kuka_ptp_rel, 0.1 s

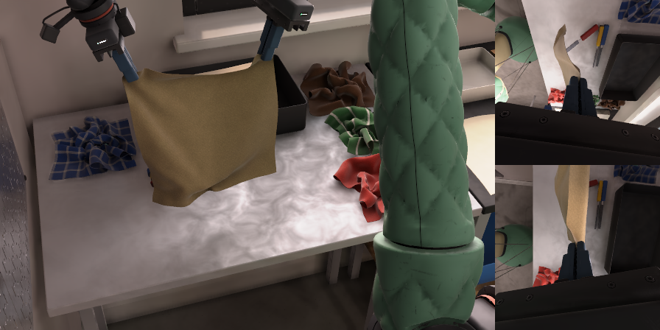R joints 110 -6 -78 74 -68 87 -35, 650 395 335, -7 30 -95, 87 49 9, 2. L joints 148 -2 118 96 41 87 22, 599 640 337, 5 -31 -95, 100 4 4, 2. Torso joints 549. Camera -356 519 943, 75 -7 -66, -9 -100 0

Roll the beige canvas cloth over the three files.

R: PTP_REL {A1 -0.01, A2 -0.62, A3 -0.04, A4 -1.30, A5 -0.08, A6 0.16, A7 -0.68}
R: GRIP(0.6)
L: PTP_REL {A1 -0.41, A2 0.38, A3 0.04, A4 -0.99, A5 0.18, A6 0.30, A7 0.32}
L: GRIP(0.0)
